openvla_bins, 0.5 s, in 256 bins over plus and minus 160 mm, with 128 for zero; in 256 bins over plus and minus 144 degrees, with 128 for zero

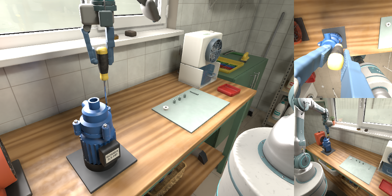R -118 -115 529, -3 87 50, 94 -14 30, 29. Base. Camera 539, 3 -86 -50

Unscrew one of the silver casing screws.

124 126 132 129 109 117 0 128 128 128
